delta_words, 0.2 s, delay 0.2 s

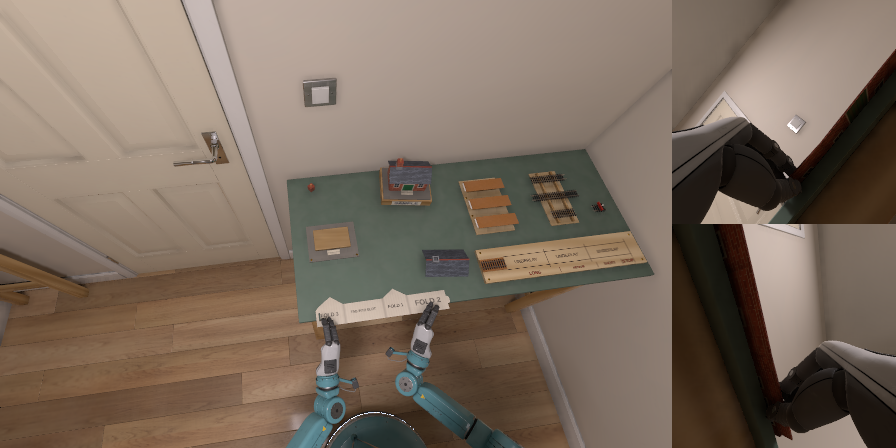R 308 1017 206, 49 16 85, -10 -97 24, 0, tips 16 38 125, 22 52 126, 4 51 125. L -6 1018 161, -18 31 94, -9 94 -33, 0, tips 16 -39 124, 22 -53 125, 4 -52 124. Base. Camera 1026, 2 90 43, 100 -2 0

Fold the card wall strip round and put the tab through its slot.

R left 4 up 21 tipaway 4 tipright 27t500512496i498491496m500499499 L right 2 up 14 tipnear 2 tipleft 19t500489496i499509496m500501499 B500500500
